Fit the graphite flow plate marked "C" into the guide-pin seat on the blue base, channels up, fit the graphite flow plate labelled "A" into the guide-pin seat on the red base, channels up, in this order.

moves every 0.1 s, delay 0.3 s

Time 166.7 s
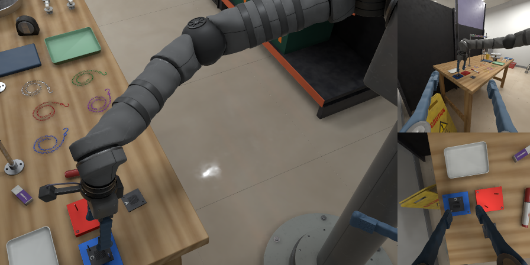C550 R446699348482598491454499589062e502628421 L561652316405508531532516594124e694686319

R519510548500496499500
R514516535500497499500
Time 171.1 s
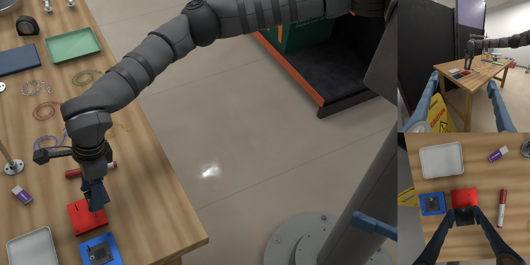C550 R435699366485598490453501588046e500628435 L561652316405508531532516594124e694686319

hold
R500502500
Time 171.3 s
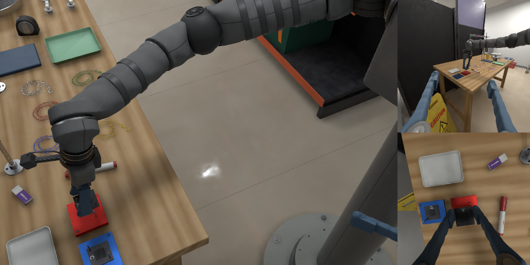C550 R431700364484598491454501589046e500627428 L561652316405508531532516594124e694686319

R500501500
hold
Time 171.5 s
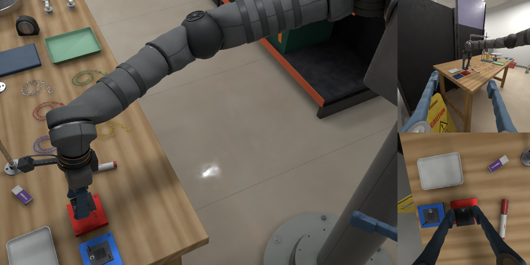C550 R429702363483598491455501589046e501628426 L561652316405508531532516594124e694686319

hold
hold
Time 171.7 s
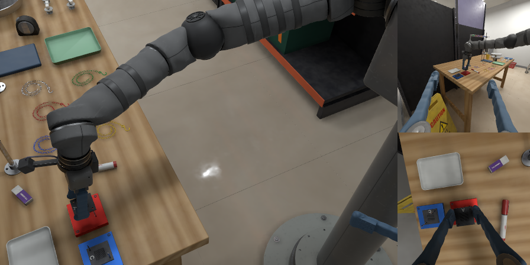C550 R429702363483598491455500589046e501628426 L561652316405508531532516594124e694686319

R500502501500501500500
R500504501
R500505501
hold
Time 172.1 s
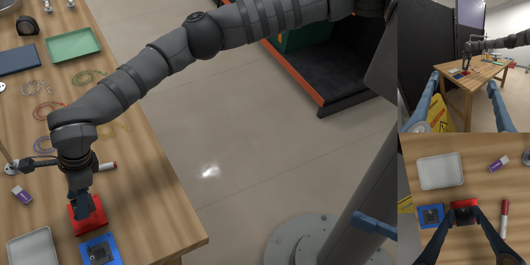C550 R429702363483598491455500589046e501628426 L561652316405508531532516594124e694686319

R500502500
hold
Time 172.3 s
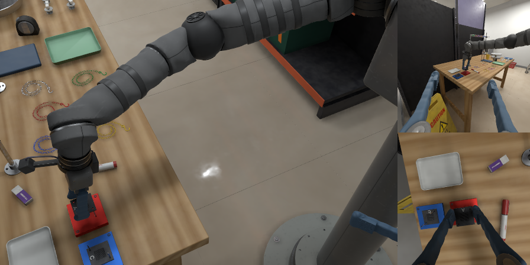C550 R429703363482598491455500589046e501628426 L561652316405508531532516594124e694686319

R500501500
hold
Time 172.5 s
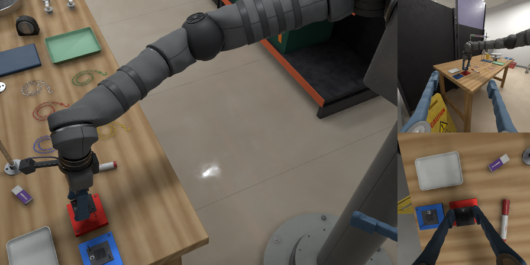C550 R429703363482598491455500589046e501629426 L561652316405508531532516594124e694686319

hold
R499502500
R499503500
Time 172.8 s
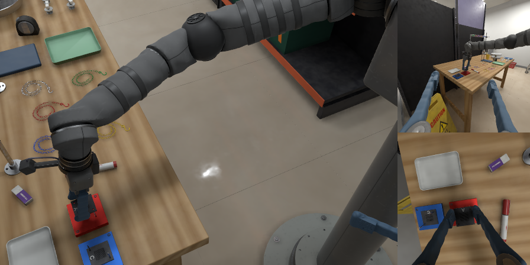C550 R429704363482598491455500589046e501629426 L561652316405508531532516594124e694686319

R499505500
R500505500
R500507500
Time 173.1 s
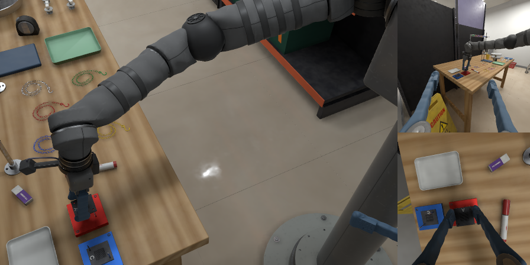C550 R429704363482598491455500589046e501629425 L561652316405508531532516594124e694686319

R500509500
R500512500
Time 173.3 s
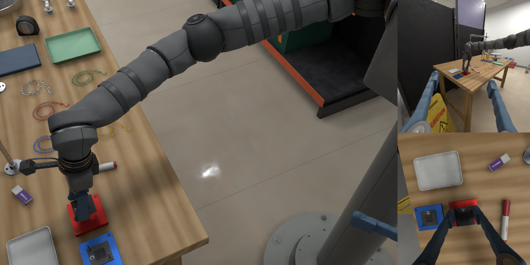C550 R429704363483598491455500589046e501629425 L561652316405508531532516594124e694686319

R500513500
R500513500
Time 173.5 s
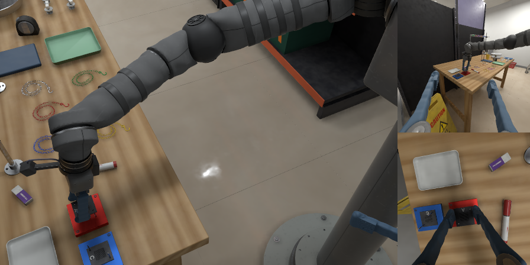C550 R429705363483598491455500589046e501630425 L561652316405508531532516594124e694686319

R500513500
R500512500
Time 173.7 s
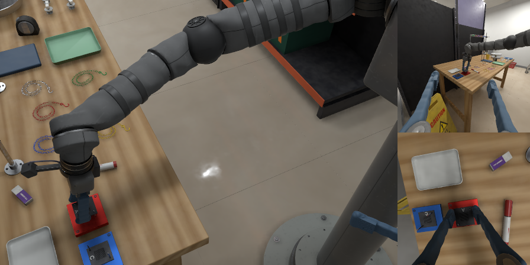C550 R429707363482598491455500589046e502630424 L561652316405508531532516594124e694686319

R500510500
hold
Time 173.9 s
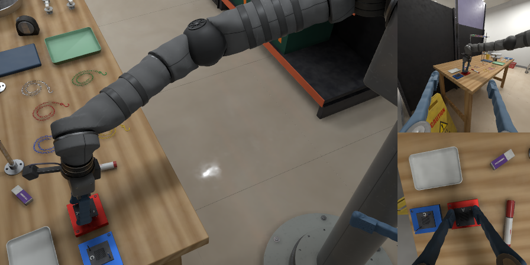C550 R429709363483598491455500589046e502631423 L561652316405508531532516594124e694686319

hold
hold
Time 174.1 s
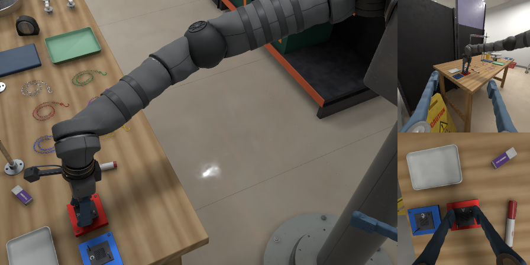C550 R429711363483598491455500589046e503632423 L561652316405508531532516594124e694686319

R500503500500500499516
hold
